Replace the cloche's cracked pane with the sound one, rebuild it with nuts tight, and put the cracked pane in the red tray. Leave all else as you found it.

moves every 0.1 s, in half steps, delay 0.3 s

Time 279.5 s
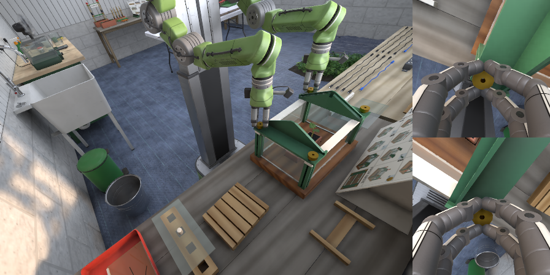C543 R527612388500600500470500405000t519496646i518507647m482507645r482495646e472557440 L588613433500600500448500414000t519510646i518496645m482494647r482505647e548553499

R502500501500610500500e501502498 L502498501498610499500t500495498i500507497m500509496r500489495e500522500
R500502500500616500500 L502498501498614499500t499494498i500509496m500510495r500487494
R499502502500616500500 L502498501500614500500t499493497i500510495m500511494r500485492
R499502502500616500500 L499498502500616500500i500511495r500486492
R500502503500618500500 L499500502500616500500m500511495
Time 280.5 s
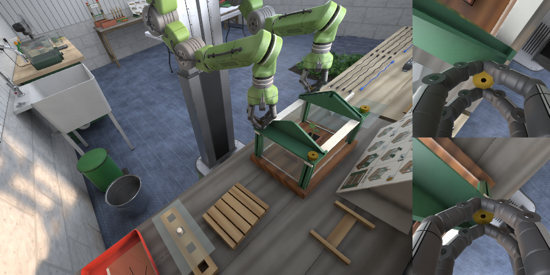C543 R528612387500600500407500537000t519495646i518505646m482509645r482498644e472562440 L588613433500600500418500557000t519508646i518496645m482498645r482505646e549561498

R499502504502618501500 L501500506500614500500
R501502506502618501500t499507497 L502500507502614501500
R502502504502616501500 L503500505500614500500r500488494
R502502504500616500500 L503500505500616500500t500493497r500487494
R502502504500616500500t500508496i500491496m500492497r500506497 L503498505501616498500
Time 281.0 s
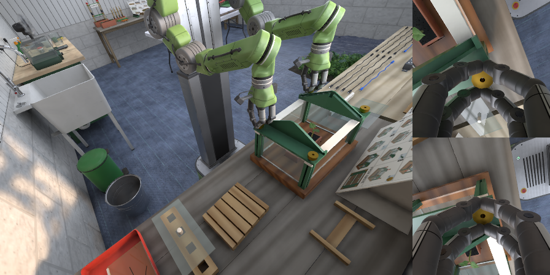C543 R527612387500600500484500599000t519494647i518505646m482509646r482497645e473566439 L587613433500600499507501600000t519508645i518495646m482496646r482502646e549565498

R503502505500616500500t500509496i500489495m500491496r500507497 L503500505501614498500m500514493r500489494
R503502505502618501500t500510495i500488494m500489495r500509495 L503500505500614500500i500512495
R502502504500618500500t500511495i500487494m500488495r500510495 L502500504500614500500r500487494
R503502502500616500500 L503498505501614498500
R503500502500616500500 L503498505501614498500i500512494
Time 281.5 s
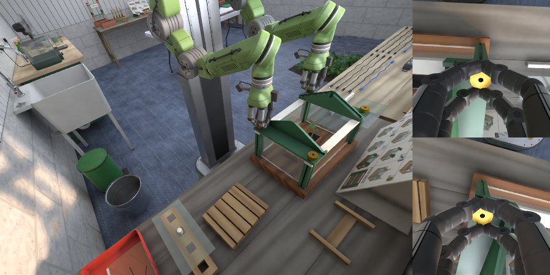C543 R527612388500600500576500565000t519494647i518505646m482509646r482497645e474571438 L587613433500600500589500546000t519505644i518496646m482495647r482501646e549569497

R503500502501616498500e500498500 L505500504500614500500
R503500502500616500500 L503500505500616500500r500490493
R502500504500616500500e499496502 L503500505501616498500m500515493r500487493
R503500502500616500500 L505500504501614498500e502502497
R502500501500616500500 L505498504500614500500
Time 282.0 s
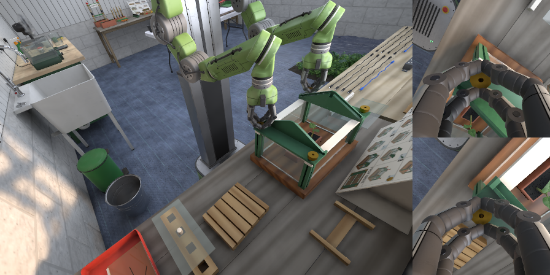C543 R527612388500600500595500469000t519494647i518505646m482508646r482497645e474573438 L587613433500600499585500447000t519505644i518497646m482495647r482501646e550572497

R502500501500608500500e500506500 L505498504500606500500
R500500503500570500500 L505500504501568498500r500488493
R500500503500530500500 L503500502501528498500
hold
hold
